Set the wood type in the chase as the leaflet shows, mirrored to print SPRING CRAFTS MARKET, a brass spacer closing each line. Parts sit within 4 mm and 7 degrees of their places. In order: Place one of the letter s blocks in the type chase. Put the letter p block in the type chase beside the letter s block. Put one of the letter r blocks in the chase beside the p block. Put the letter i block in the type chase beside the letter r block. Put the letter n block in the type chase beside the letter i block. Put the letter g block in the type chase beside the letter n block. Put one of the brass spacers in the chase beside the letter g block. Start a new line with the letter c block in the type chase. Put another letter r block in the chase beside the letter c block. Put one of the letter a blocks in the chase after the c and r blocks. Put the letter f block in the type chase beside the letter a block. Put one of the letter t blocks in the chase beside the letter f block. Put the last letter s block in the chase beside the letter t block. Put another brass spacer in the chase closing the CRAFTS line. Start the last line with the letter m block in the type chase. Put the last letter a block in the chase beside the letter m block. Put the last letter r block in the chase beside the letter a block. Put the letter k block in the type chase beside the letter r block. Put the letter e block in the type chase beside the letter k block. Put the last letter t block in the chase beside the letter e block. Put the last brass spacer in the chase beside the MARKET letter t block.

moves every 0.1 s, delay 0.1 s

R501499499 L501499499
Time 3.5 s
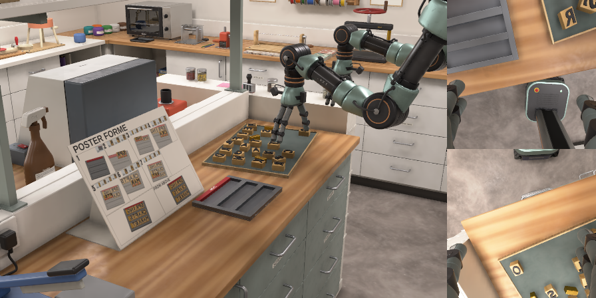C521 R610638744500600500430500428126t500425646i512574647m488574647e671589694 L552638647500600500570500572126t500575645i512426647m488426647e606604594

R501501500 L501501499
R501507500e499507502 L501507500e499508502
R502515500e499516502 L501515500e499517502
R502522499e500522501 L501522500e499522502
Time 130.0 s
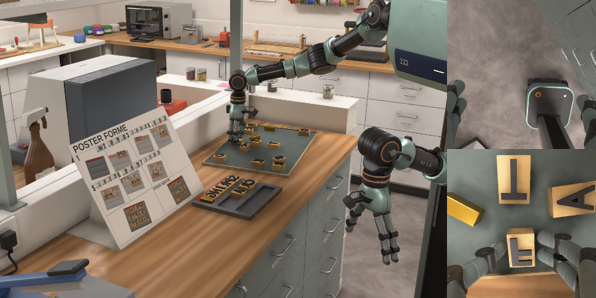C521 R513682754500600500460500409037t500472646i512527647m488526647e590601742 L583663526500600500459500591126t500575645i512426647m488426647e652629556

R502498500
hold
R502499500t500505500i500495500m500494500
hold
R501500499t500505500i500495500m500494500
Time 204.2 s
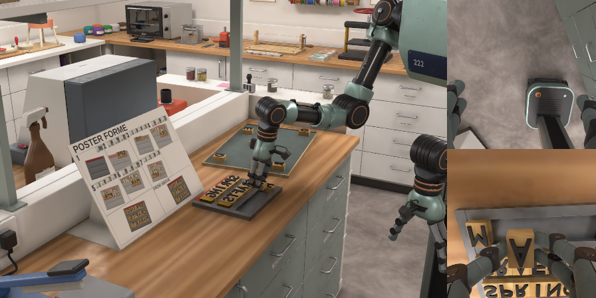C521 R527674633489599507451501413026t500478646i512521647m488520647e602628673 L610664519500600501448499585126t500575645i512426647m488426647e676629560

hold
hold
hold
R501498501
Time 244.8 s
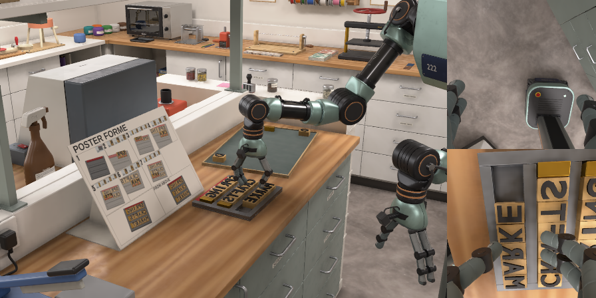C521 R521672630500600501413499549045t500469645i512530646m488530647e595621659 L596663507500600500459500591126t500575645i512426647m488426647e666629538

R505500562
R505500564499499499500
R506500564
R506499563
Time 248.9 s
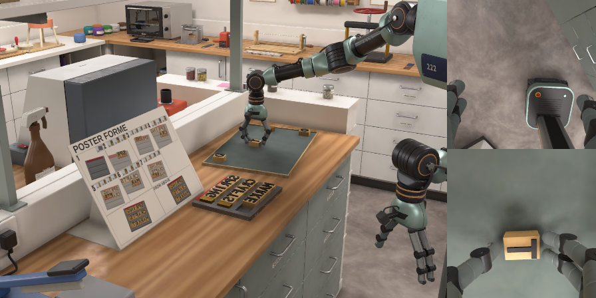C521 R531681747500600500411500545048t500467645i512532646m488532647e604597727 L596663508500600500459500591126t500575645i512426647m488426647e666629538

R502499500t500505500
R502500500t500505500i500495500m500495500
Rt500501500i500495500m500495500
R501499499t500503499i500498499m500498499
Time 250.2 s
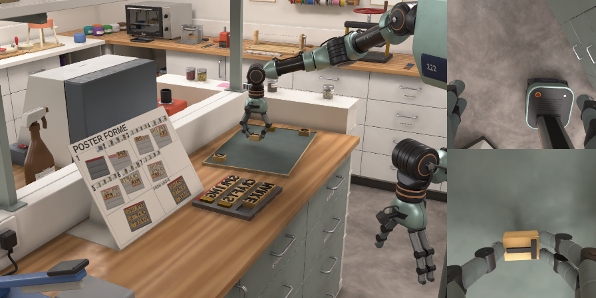C521 R531674747500600500411500545038t500472645i512527647m488527647e606592732 L596663508500600500459500591126t500575645i512426647m488426647e666629538

R499492475500501501500
R498496465
R497499452501501501500
R495499441501500502500
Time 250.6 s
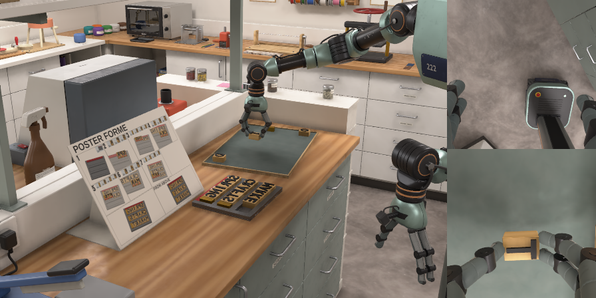C521 R530671738500600500411500545038t500472645i512527647m488527647e607591733 L596663508500600500459500591126t500575645i512426647m488426647e666629538

R495499436
R495499435500501501500
R494499432500501502500
R494499433501501502500
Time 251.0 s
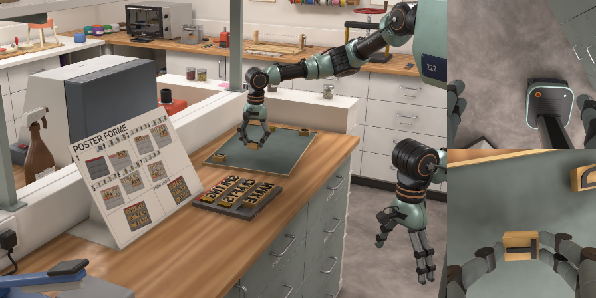C521 R527671712498600501411497546038t500472645i512527647m488527647e606602725 L596663508500600500459500591126t500575645i512426647m488426647e666629538

R495499432
R495499433501500501500
R494499432501500502500
R494499434501501502500
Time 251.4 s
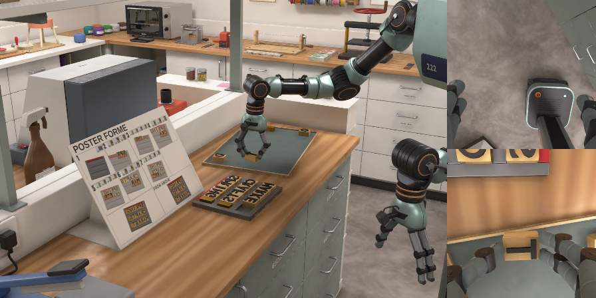C521 R524671683495600502412495547038t500472645i512527647m488527647e603616705 L596663508500600500459500591126t500575645i512426647m488426647e666629538

R495499434501501502500
R495499433
R495499434501500502500
R494499434501501502500
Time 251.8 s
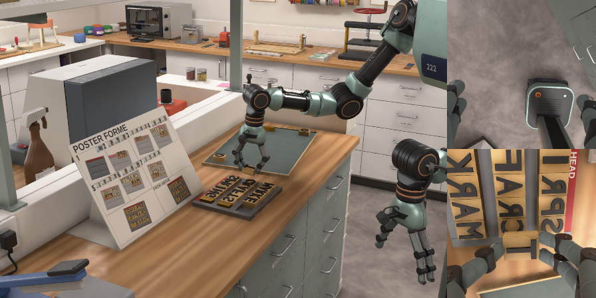C521 R521671659493600504412492548038t500472645i512527647m488527647e599624679 L596663508500600500459500591126t500575645i512426647m488426647e666629538

R495499437501501502500
R495499439
R496500448500500502500
R497499459500500502500
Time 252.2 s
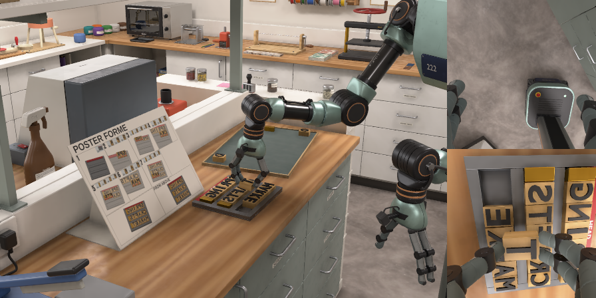C521 R518671631491599505413490548038t500472645i512527647m488527647e596621655 L596663507500600500459500591126t500575645i512426647m488426647e666629538

R498499472
R499499482500500501500
R500499492
hold
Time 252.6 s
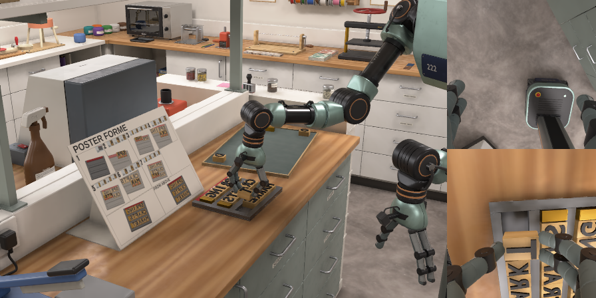C521 R516672614490599506413488548038t500472645i512527647m488527647e594616645 L596663507500600500459500591126t500575645i512426647m488426647e666629538

hold
hold
hold
hold
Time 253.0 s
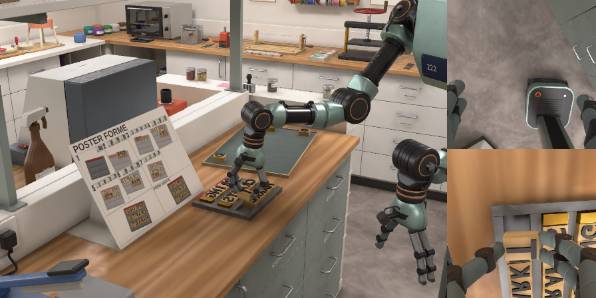C521 R516672614489599506413488548038t500472645i512527647m488527647e594616644 L597663508500600500459500591126t500575645i512426647m488426647e666629538

R501500503
hold
hold
hold
R501501500
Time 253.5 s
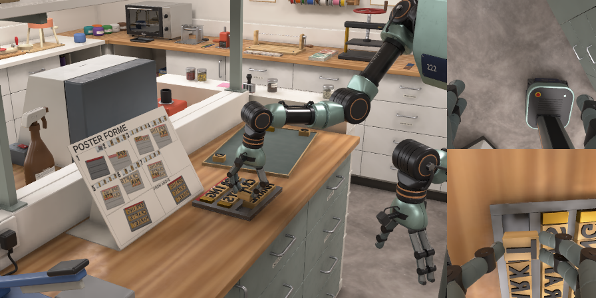C521 R516672614489599506413488548038t500472645i512527647m488527647e594616645 L596663508500600500459500591126t500575645i512426647m488426647e666629538

R501504499
R502509500501500500500
R502513500
R501514501
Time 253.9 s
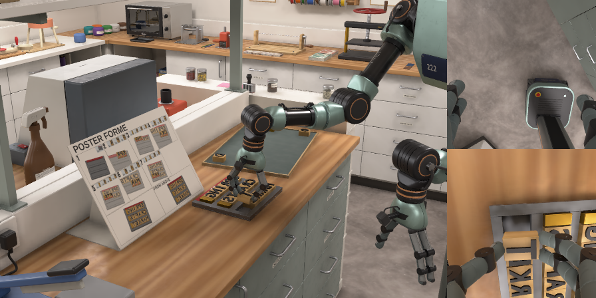C521 R516675614489599507413487548038t500472645i512527647m488527647e594616645 L596663507500600500459500591126t500575645i512426647m488426647e666629538

R501512501
R503507501
R504503500499500500500
R502500501497500497500
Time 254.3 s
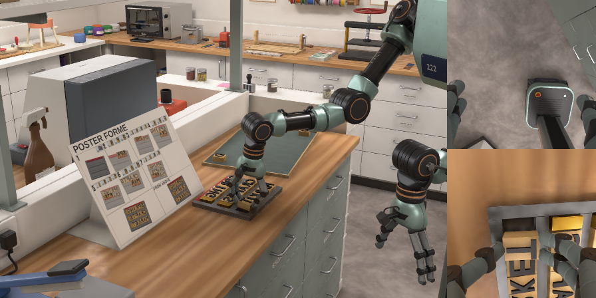C521 R516680614489599507413487548038t500472645i512527647m488527647e594616644 L596663508500600500459500591126t500575645i512426647m488426647e666629538

R500501503496500494500
R499502503496500492500
R499502503497500494500
R500501502498500497500
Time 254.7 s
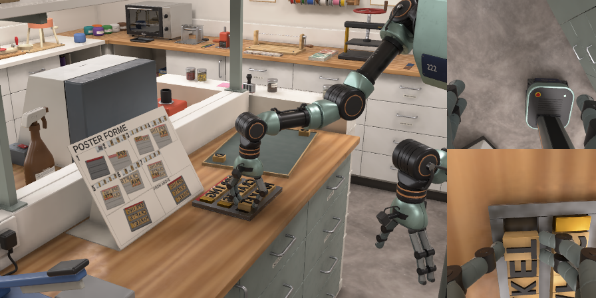C521 R516681614498600502413497549038t500472645i512527647m488527647e591614646 L596663508500600500459500591126t500575645i512426647m488426647e666629538

hold
hold
hold
hold
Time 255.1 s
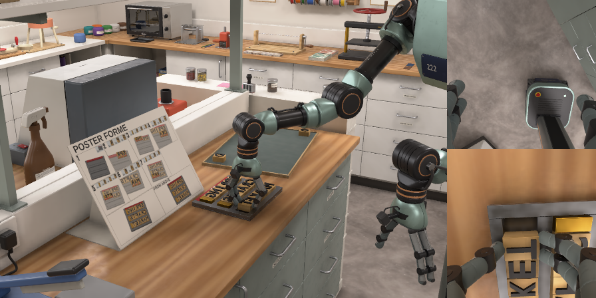C521 R516681615499600501413499549038t500472645i512527647m488527647e589612646 L597663508500600500459500591126t500575645i512426647m488426647e666629538

R501498501t500505499i500496499m500496499
Rt500499500i500499500m500499500
Rt500498500i500502500m500502500
R502497501t500497500i500503500m500503500
R501496500i500503500m500503500
